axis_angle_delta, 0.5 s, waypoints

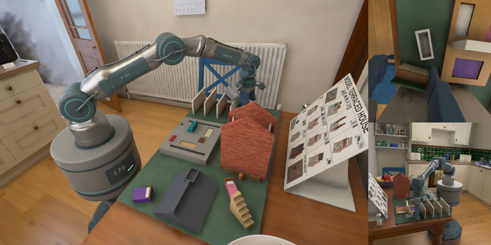R 485 593 786, 1 1 -100, -7 -100 -1, 84. Base. Camera 774 -278 1341, -52 63 -57, 81 58 -9

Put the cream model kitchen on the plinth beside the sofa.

position: 0.0 0.0 -0.3; rotation: 0.81 -0.59 -0.04 0.1; gripper: 5.6
